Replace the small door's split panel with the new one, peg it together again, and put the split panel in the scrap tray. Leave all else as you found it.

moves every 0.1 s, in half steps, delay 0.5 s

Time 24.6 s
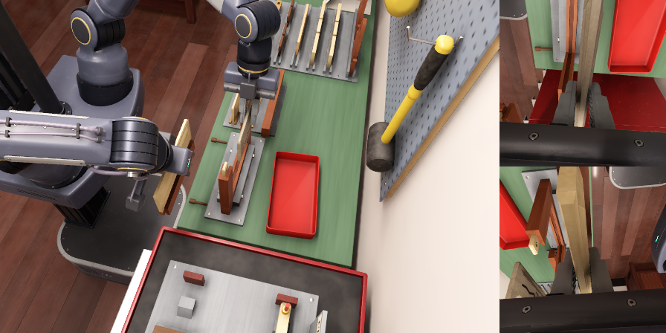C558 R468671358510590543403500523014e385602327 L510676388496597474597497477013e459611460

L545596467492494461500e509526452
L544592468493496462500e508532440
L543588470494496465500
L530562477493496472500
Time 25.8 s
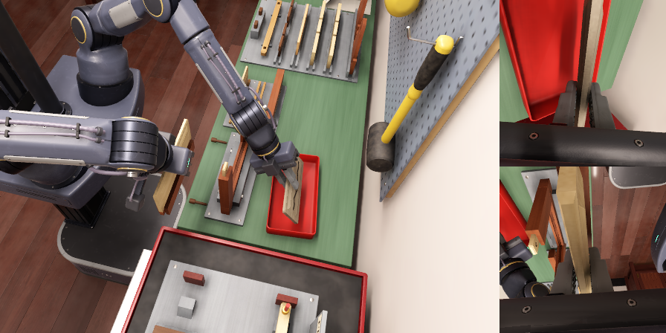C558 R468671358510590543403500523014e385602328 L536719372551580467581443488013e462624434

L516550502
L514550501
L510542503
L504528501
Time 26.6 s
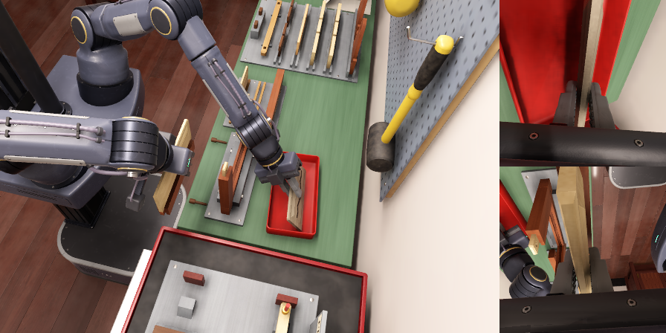C558 R468671358510590543403500523014e385602328 L540732371552579467581443489013e465634430

hold
L499498502500500500500
hold
hold
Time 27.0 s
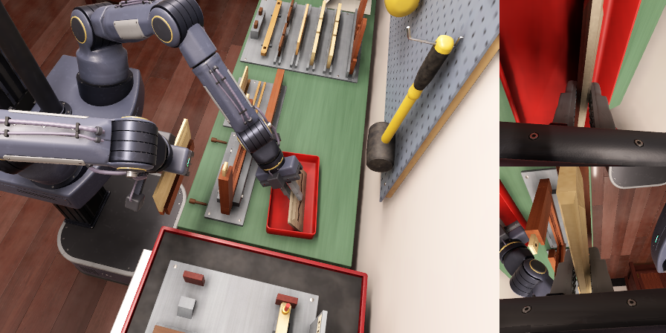C558 R468671358510590543403500523014e385602328 L541734371553579468580442489013e465635428

hold
hold
L498498503500500500539
hold
hold
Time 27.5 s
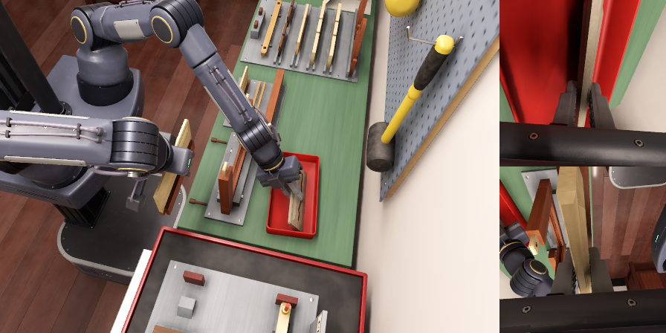C558 R468671358510590543403500523014e385602328 L541734371553579468580442489013e465635428

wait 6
L499498502
hold
hold
L496496502
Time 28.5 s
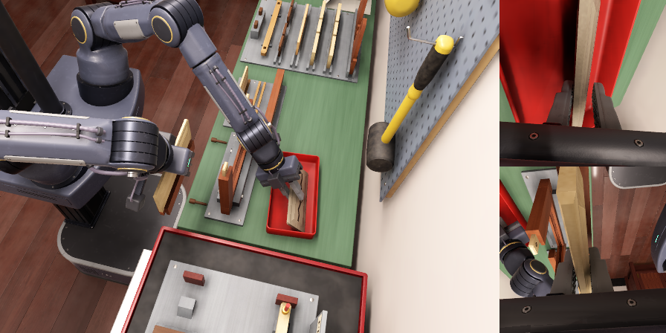C558 R468671358510590543403500523014e385602328 L541734371553579468580442489035e465635428

L486494505499500502500
L475484506
L468460506
L466434509500500503482
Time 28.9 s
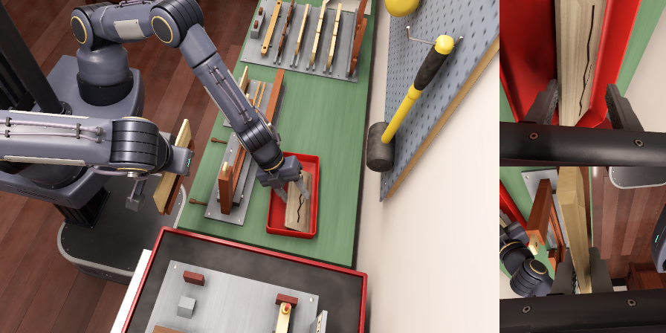C558 R468671358510590543403500523014e385602328 L541734371553579468580442489052e465635428

L467414517501502506500
L473408532503502512500
L483416552505502524500
L492428567506504532500
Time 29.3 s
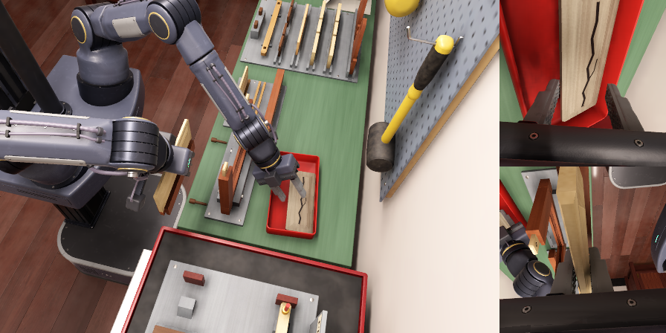C558 R468671358510590543403500523014e385602328 L537730372552579467581442489052e462630429

L499438580505506536500
L499446590505508536500
L501460601506506535500e526510585
L502478607504504531500e520514573
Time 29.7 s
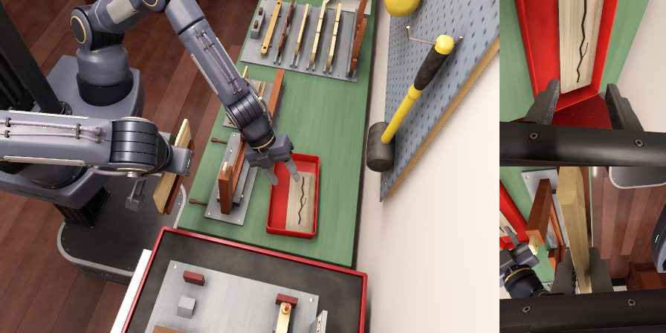C558 R468671358510590543403500523014e385602328 L531712378544584469586450487052e461618443

L506496615503504525500e515514567
L505506612503504520500e510512560
L504510614504502518500
L498514609503502515500
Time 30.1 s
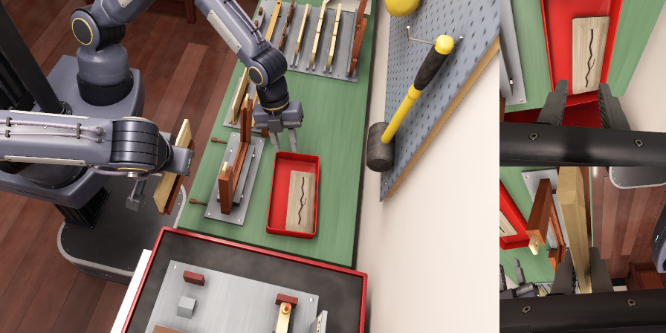C558 R468671358510590543403500523014e385602328 L531701395521593471595473482034e466617463

L484518611503502515500
L464522601502502514500
L442526586503502510500
L425530571
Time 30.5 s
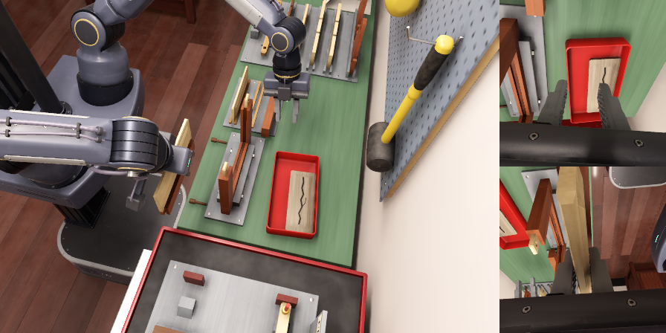C558 R468671358510590543403500523014e385602328 L532702419505596473597489479034e468619476

L411532558500500503500
L405534549e454472543
L406532541e455476536
L417528537e459478527
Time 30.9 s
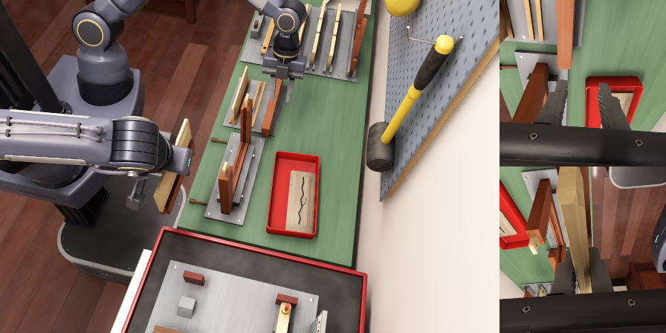C558 R468671358510590543403500523014e385602328 L526707440496597474597498477034e464618487

L437520527e471484515
L459512517e484490511
L480506507
hold
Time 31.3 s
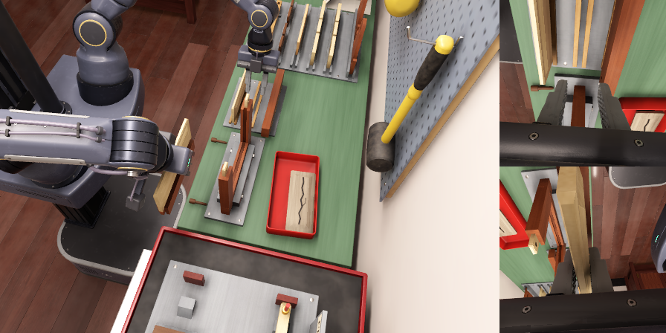C558 R468671358510590543403500523014e385602328 L507714451495597474597499478034e454611496

hold
hold
hold
hold
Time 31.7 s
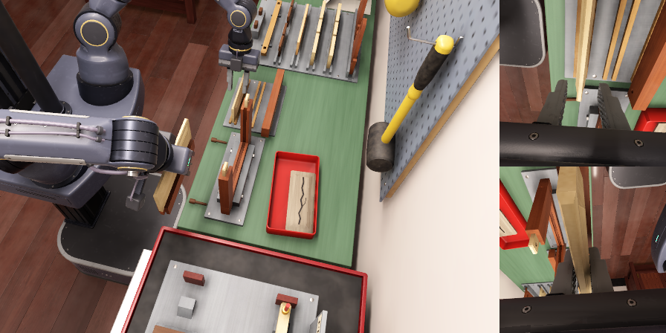C558 R468671358510590543403500523014e385602327 L497717454495597474597499477034e450609499

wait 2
L502506511500500500494
L506516525
L510534543
L511550548
L506556535
L502554517
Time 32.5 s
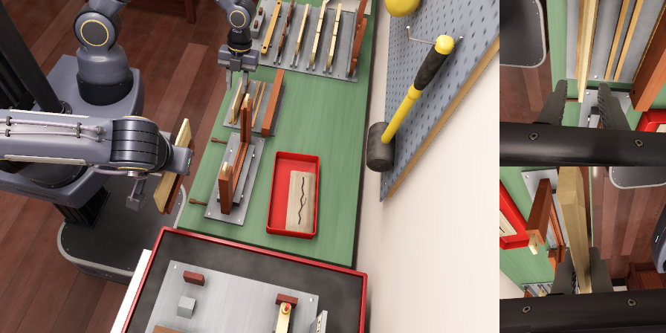C558 R468671358510590543403500523014e385602327 L498718455494597475597500477034e450609499

L499544504
L499536502
L499518502
L497506500
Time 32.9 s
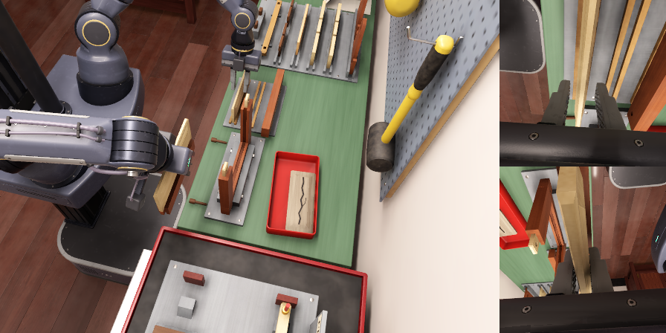C558 R468671358510590543403500523014e385602327 L500727463494596474597500477028e454614502

hold
L498498499500500500472
hold
hold
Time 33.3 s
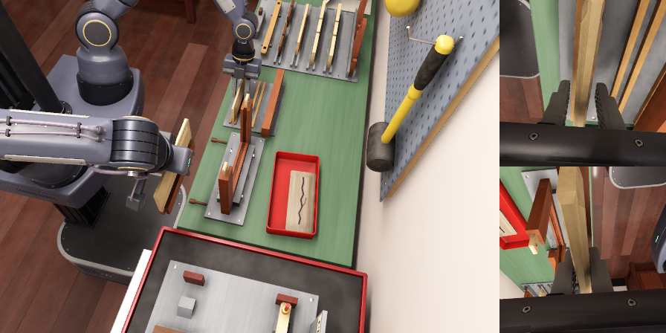C558 R468671358510590543403500523014e385602327 L500735464494597475597500477028e459618502

hold
hold
hold
hold
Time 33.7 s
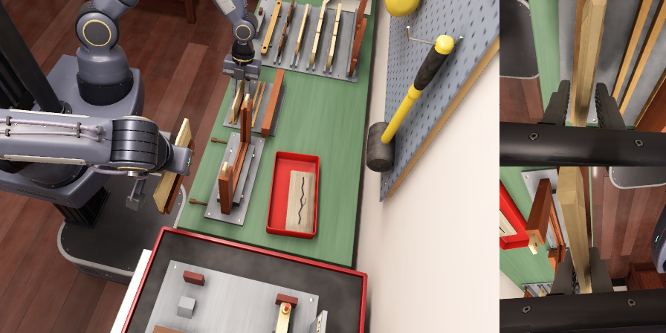C558 R468671358510590543403500523014e385602327 L500735464494597475597500477024e459618502

hold
L499482502
L498464499
L496442489501500498500
L493426477
L490420454e465464483
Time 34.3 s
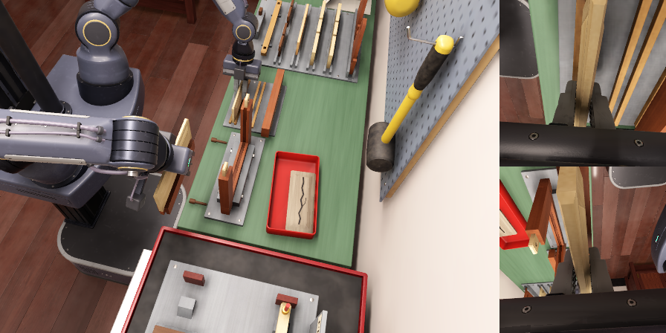C558 R468671358510590543403500523014e385602327 L500735464494597475597500477013e459618502

L488422433502500501500e473470477
L485426423
L485424418
L483424419501500498500
